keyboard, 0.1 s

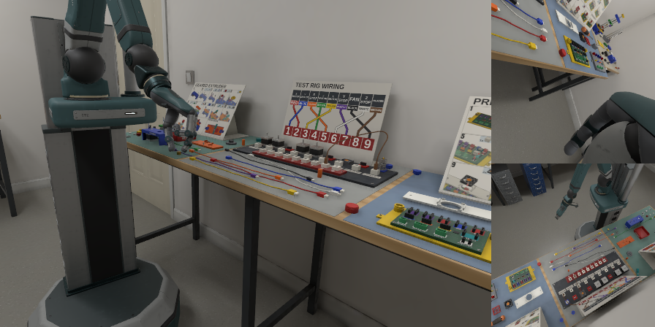R -154 158 691, -5 94 -34, 95 -5 -29, 7, tips 15 31 124, 15 63 125, 6 43 74. Base. Camera 297, 1 27 96, 100 -3 0

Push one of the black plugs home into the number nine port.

> d17 w10 k2 q4
